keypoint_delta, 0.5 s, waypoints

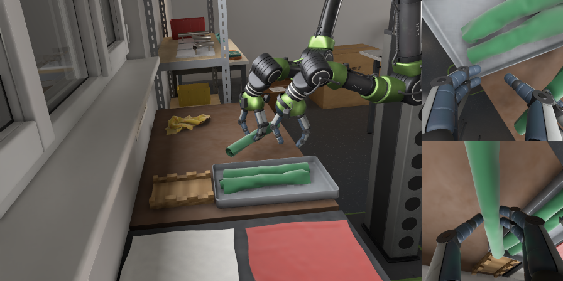R 110 487 1177, 1 99 -14, 70 -11 -71, 25, tips 0 -24 146, 12 18 148, -12 19 148. L 214 468 1063, -1 100 -1, -90 0 43, 40, tips 0 29 145, 12 -28 146, -12 -28 147. Base. Camera 1370, -3 39 92, 100 7 0

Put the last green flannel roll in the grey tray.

R500499500510499490490502511t500518494i500486495m500484495 L500500500496500502504500498t500500499i500500500m500500500 B500509500
